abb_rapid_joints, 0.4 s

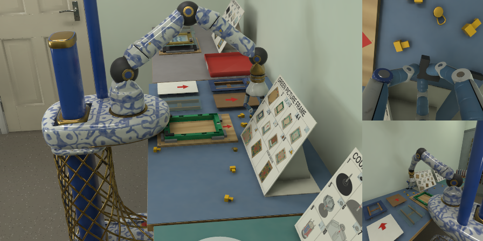R joints -19 49 -31 85 29 53 -9, 597 -7 66, 1 0 -100, 98 -20 1, 12, tips 0 -13 146, 12 7 145, -13 7 145. Torso joints 588. Base. Camera 202 -1684 901, 4 89 -45, 100 -6 -4
MoveAbsJ [-19.2,49.2,-30.7,85.4,28.9,52.8,-8.7], vmax, fine, tool0;
g_MoveTo 11.9;
Set_thumb [0.0,-13.2,145.6];
Set_index [11.9,7.3,145.0];
Set_middle [-12.8,7.3,144.9];
Set_torso [588.3];
Set_base [0.0,0.0,0.0];

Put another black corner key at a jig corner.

MoveAbsJ [-14.5,41.5,-23.5,95.2,21.3,47.3,-37.7], vmax, fine, tool0;
g_MoveTo 0.0;
Set_thumb [0.0,5.8,134.6];
Set_index [-9.2,-6.7,130.0];
Set_middle [9.1,-5.5,130.0];
Set_base [0.1,0.1,0.0];
